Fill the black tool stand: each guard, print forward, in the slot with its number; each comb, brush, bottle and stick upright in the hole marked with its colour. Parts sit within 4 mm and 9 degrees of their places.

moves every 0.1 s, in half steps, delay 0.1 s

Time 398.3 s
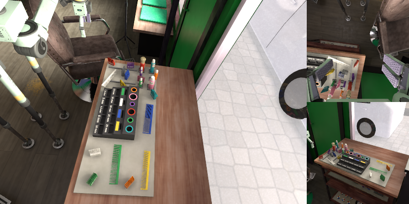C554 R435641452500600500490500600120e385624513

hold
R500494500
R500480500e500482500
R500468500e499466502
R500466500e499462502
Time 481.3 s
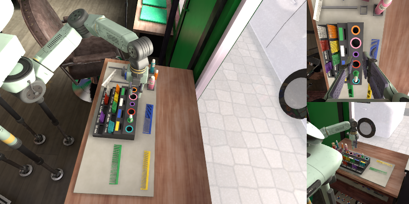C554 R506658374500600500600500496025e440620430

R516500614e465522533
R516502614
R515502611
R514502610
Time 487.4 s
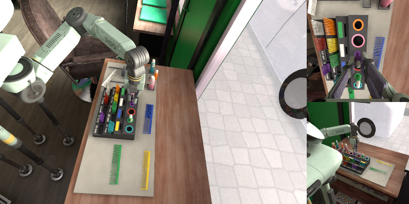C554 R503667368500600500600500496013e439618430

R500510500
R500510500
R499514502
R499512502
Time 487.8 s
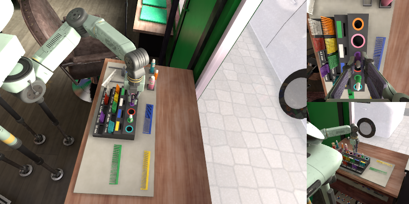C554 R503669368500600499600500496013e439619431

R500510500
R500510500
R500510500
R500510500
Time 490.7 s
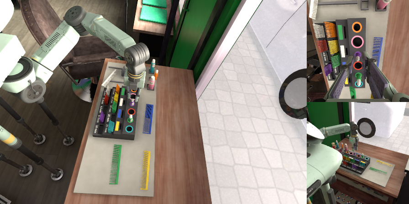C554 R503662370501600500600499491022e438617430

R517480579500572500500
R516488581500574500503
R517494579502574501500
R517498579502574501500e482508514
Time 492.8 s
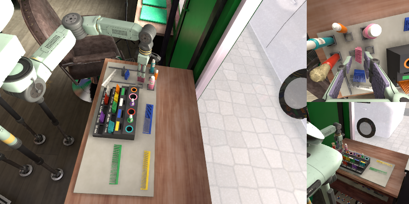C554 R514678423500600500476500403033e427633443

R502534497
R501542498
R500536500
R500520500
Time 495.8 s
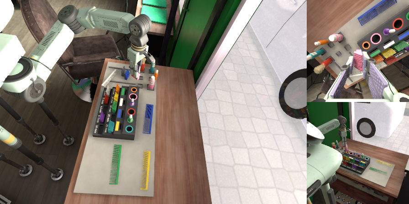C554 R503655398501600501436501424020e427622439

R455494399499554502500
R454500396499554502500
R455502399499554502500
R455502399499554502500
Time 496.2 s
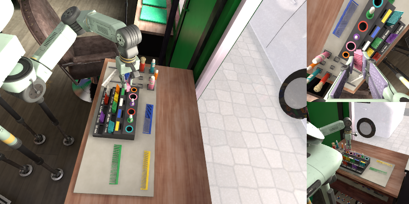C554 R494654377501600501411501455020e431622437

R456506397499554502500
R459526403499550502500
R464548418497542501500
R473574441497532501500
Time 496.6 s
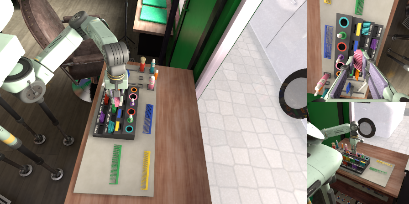C554 R485658356500600501400500491020e441622431

R486584465497518501500
R493574484499508502500
R498548496
R500524500
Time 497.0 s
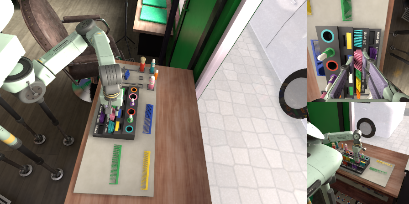C554 R482673349499600500400499504020e447630430

hold
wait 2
R500502500
R500506500
R500510500
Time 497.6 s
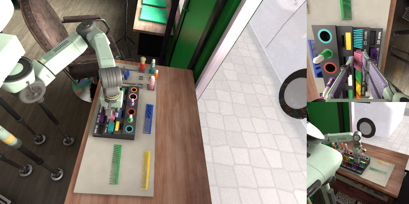C554 R482675349500600500400500503020e447631430

R499510502
R501510503
R502510501
R500508500
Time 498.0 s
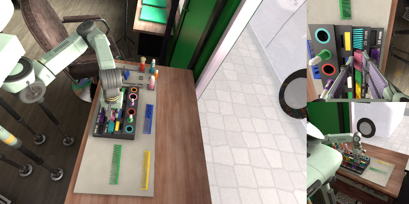C554 R482677349500600500400500503020e447632431

hold
hold
hold
R500500500500500500510
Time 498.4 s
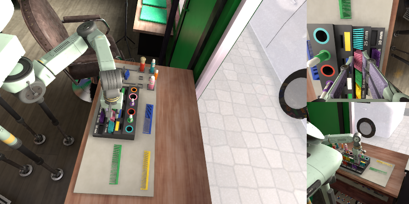C554 R482678349500600500400500503020e447633431

R500500500500500500507
hold
hold
hold
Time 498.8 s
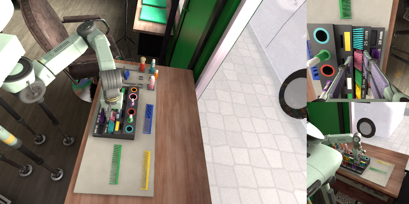C554 R482678349500600500400500503027e447633431

hold
R500480500
R500462504
R501454532500502500500e474478512
R504460561500506500497e446472530
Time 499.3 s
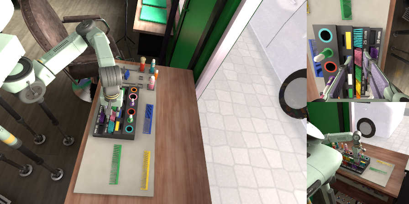C554 R482673350500600500400500504027e446631431

R505472586500506500500e433490543
R506484600500506500496e428506547
R507494606500508500500e419498543
R507496609500508500500e420496537
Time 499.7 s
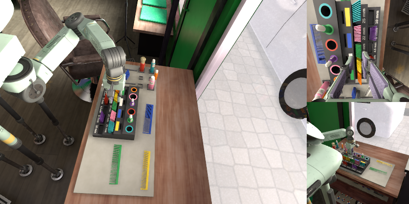C554 R483668372500600499400500509022e428629441

R506496607503508499500e424490528
R509498607503506499496e430492522
R507500606500506500500e441504519
R507502609500508500500e444506517
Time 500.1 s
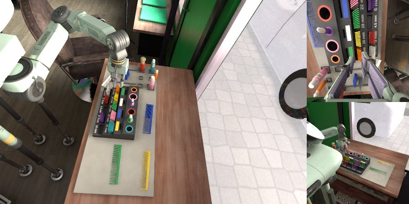C554 R484667392500600500401500514018e416628445

R507506606503508499500e452506512
R506508603503506499497e457502508
R507512606500506500500e462504507
R506518603500508500500e470510507
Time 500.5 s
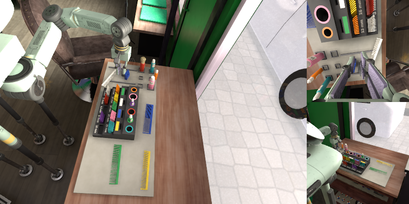C554 R485668415500600500402500519015e405629448

R506530591503506499500e472500504
R506538577503506499500e477498502
R505538553
R503534525
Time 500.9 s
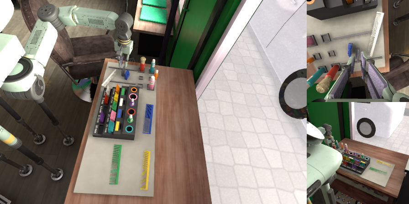C554 R486675434500600500403500524015e399630449

R502522508
hold
hold
hold
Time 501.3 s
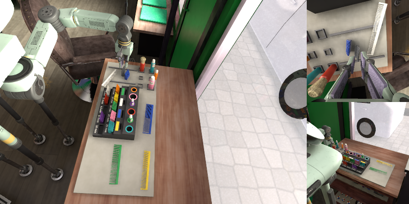C554 R487679436500600500403500524015e399633450

R498506492500508500500
R495516485500512500500
R496528488500510500500
R498536496
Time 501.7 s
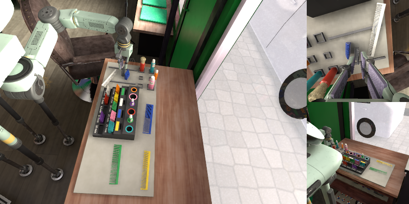C554 R486681434500600500404500529015e398633450

R500532500
R500526500
hold
R500504500
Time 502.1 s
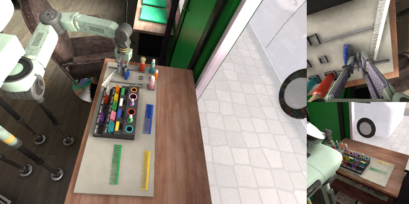C554 R486687433500600500405500530015e398637451

hold
R501500498500500500491
hold
hold
hold
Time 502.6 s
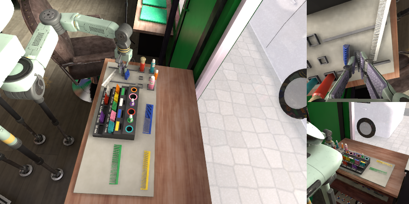C554 R486688433500600500405500530008e398637451

hold
hold
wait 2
R499480502
R498456499
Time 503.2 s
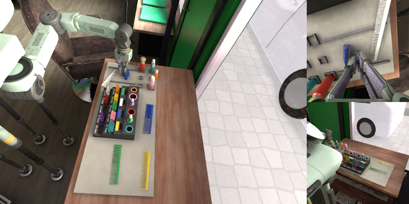C554 R486686433500600500405500530007e398636451

R497430489500498500500
R493414474
R488412452500494500500
R481424429500492500500
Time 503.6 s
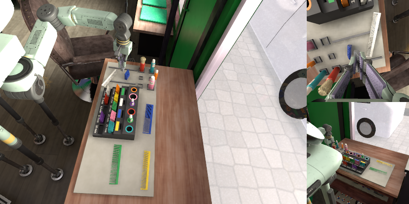C554 R485671430500600500404500529007e398630449

R476444410500490500500
R474460399499490502500
R474476391499488502500e516478489
R474488391499488502500e528492494
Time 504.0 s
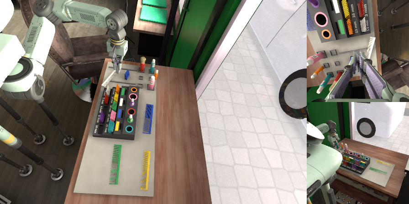C554 R480660410500600501402500521007e399621446

R474498391497488501500e533494492
R472500390497488501500e546504494
R470502389500488500500e550496489
R473506393500488500500e557496484
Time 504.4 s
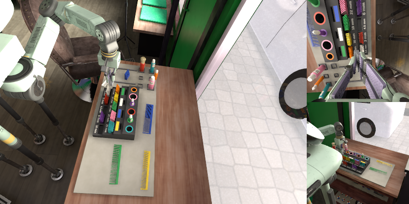C554 R474659387500600501401500513007e407619444

R473524396497488501500e563506485
R479548409497490501500
R485572437497494501500
R491586461497496501500
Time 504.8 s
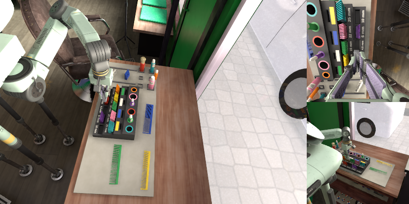C554 R469666366500600501400500505007e419619441

R497572486
R498550496
R498526499
hold
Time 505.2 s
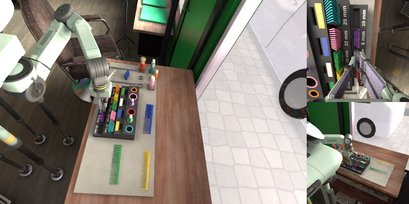C554 R468680363500600500400500504007e423622441

hold
hold
R502502501
R503506499
R501508498
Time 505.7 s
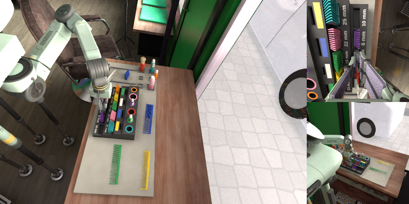C554 R469680363500600500400500504007e423623441

R500508500
R500508500
R500510500
R500510500
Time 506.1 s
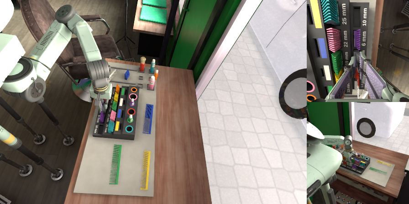C554 R469682363500600500400500504007e423624441

R500508500
R500508500
hold
hold
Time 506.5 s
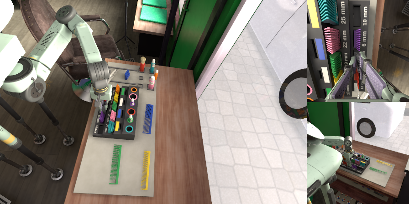C554 R469684363500600500400500504007e423624442

hold
R500500500502500501507
hold
hold
hold
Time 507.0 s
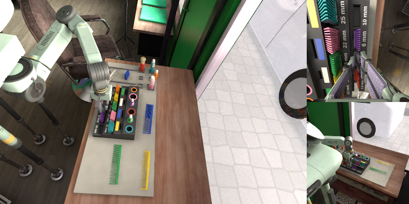C554 R469684363500600501400500504014e424624441

hold
hold
R501482498
R502460501
R505442515500502500500
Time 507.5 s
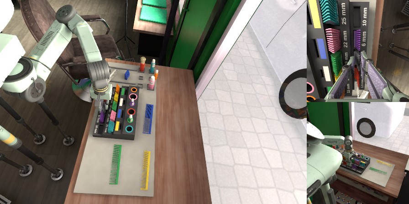C554 R469681363500600500400500504014e424623441

R512432534500504500503
R522442559500508500500
R531460583500512500503
R535478595499514502500
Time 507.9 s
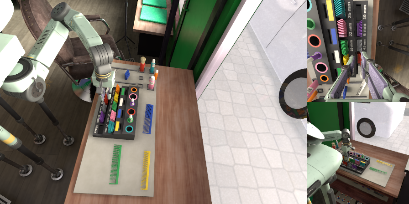C554 R472669372500600500400500508018e419622442

R538488597500514500500
R538496597501514498500e470520514
R536500601503514499503e460494508
R536504601502514501500e469492504
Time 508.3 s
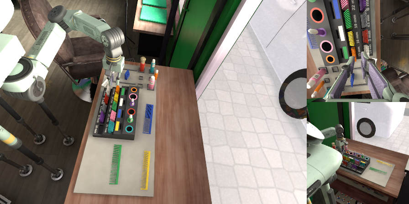C554 R480666393500600499402500518018e412629447

R538506602503514499500e481510507
R539516600501514498500e485506505
R537524596501514498503e485496502
R531534586503512499500e493506503
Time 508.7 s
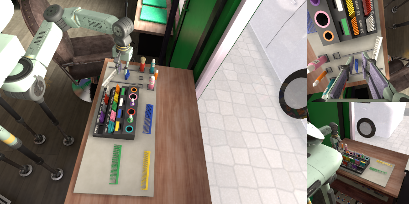C554 R488668414500600499404500528021e407629448

R528544572503510499500e500524507
R518546542501506498500e500524507
R509538520e499520506
R503524507
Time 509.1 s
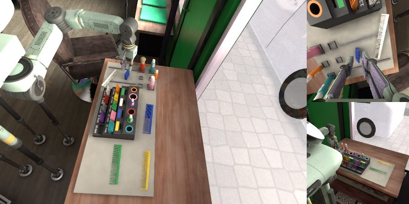C554 R492676427500600499406500534024e406632449

hold
hold
hold
R498518499
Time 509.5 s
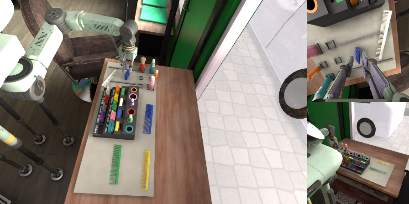C554 R492678427500600500406500534024e406634449

R498534499
R500542500
R500538500500502500500
R500522500
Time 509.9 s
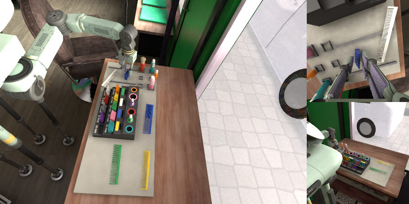C554 R492685427500600500406500534024e406636450

hold
hold
R500500500500500500484
hold
hold
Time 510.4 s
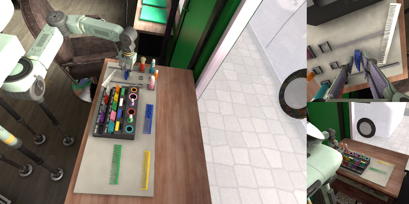C554 R492687427500600500406500535022e406638451

hold
hold
hold
hold
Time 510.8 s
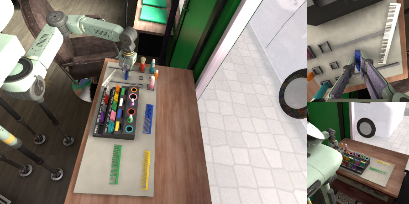C554 R492687427500600500406500535011e406638451

R500500500500500500496
R500500500500500500504
hold
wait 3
R500480500
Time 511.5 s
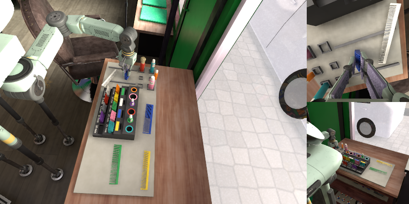C554 R492687427500600500406500535011e406638451

R499456497
R497428489500498500500
R494412475500496500500
R488408455499496502500
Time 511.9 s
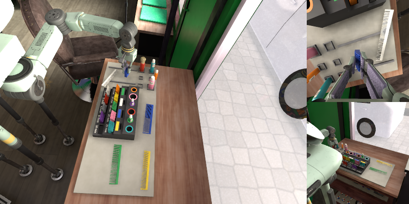C554 R492678426500600500406500534011e406634450

R482418434499494502500
R478436415500492500500
R473452403500490500500
R472468395499490502500
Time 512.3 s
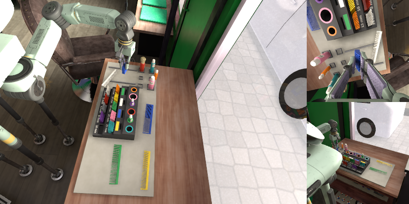C554 R489661413501600500405500530011e407623446

R471480392499490502500e531488489
R469490391499488502500e535494489
R471496392497488501500e537486483
R471500392497490501500e549496481
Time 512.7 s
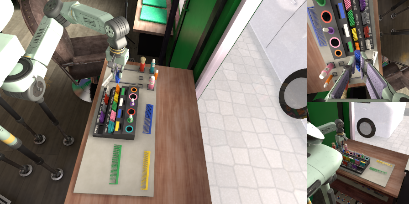C554 R482656390500600501403500522011e413618442

R470500389499490502500e555492476
R472502390497488501500e553482467
R471502392498488499500e563488464
R471504392498490499500e578504462
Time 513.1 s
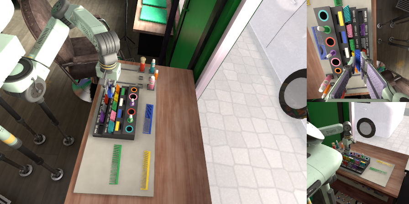C554 R476656367500600500401500514011e424615437

R472514390497490501500e584506453
R475538404499490502500e580516456
R477562417500492500500e575526460
R486580444498494499500e553532476
